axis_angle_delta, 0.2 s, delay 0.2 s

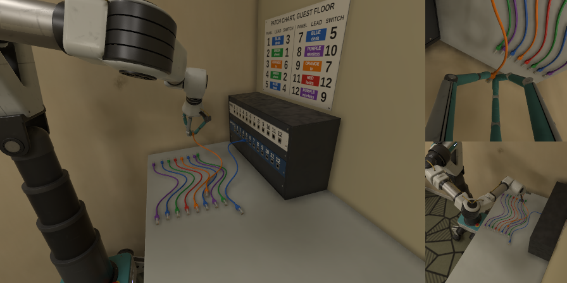R 511 168 941, -5 55 -83, -100 -2 5, 6, tips 0 -21 198, 4 1 199, -4 1 199. Base. Camera 395 -685 1262, 22 89 -40, 96 -27 -6

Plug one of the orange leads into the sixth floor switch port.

position: -1.5 -5.0 10.2; rotation: 0.99 -0.13 -0.09 14.0; gripper: 1.6; thumb: 0.0 1.2 -0.4; index: -1.9 -1.0 -0.9; middle: 1.9 -0.9 -0.9
base: 0.0 0.0 0.0
